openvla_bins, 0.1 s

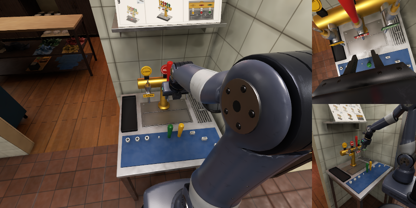R 76 -38 681, -6 29 95, 99 -10 9, 43. Base. Head -8 47. Camera 756, 0 -68 -74

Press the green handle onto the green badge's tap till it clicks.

128 145 132 124 128 127 100 128 128 128 128 128
